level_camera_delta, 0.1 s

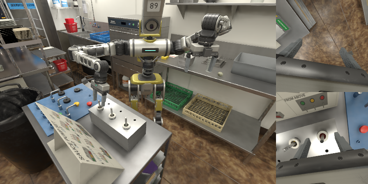R -227 478 619, -17 97 -18, -74 -1 67, 70. L 301 273 618, 0 100 0, 100 0 5, 110. Base. Camera 646, 0 55 83, 100 0 0

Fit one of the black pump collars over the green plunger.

R496481502500499500500 B500500500
